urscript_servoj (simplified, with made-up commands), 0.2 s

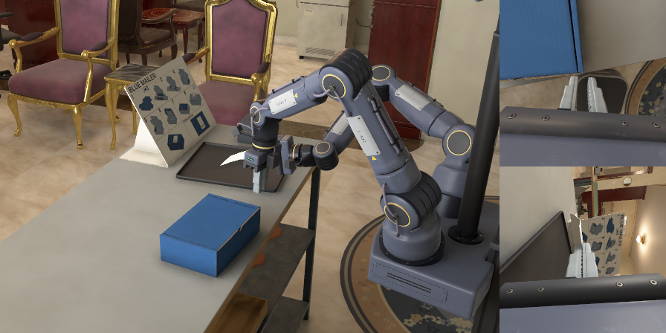R joints 9 70 41 105 8 -67 -151, 623 29 134, 96 23 -18, 17 4 98, 0. L joints -7 27 -3 99 -23 54 17, 483 208 142, 7 0 -100, -2 -100 0, 14. Torso joints 534. Base. Camera -368 1472 945, 52 -74 -44, -81 -58 2
right: servoj([0.1607, 1.2295, 0.7168, 1.8285, 0.1323, -1.1777, -2.6306])
right: rq_move(255)
left: servoj([-0.1286, 0.4786, -0.0552, 1.7250, -0.4095, 0.9369, 0.2964])
left: rq_move(223)
set_torso([0.534])
set_base([0.000, 0.000, 0.0000])

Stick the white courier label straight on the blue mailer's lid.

right: servoj([0.0199, 1.3025, 0.7304, 1.7881, 0.2120, -1.2954, -2.6569])
left: servoj([-0.0170, 0.5017, -0.0511, 1.6149, -0.3945, 0.9832, 0.1064])
